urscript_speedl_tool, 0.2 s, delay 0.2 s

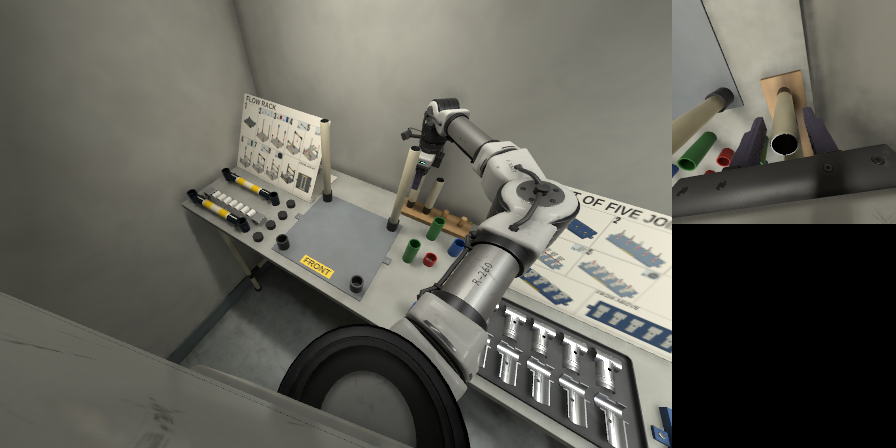R 275 485 588, 1 100 0, 53 0 85, 46. Base. Camera 621, 0 77 64, 100 0 0

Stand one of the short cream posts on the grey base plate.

speedl(in_tool([0.000, 0.000, 0.000, 0.00, 0.00, 0.00]), a=5)
rq_move(217)
set_base([0.000, 0.000, 0.00])
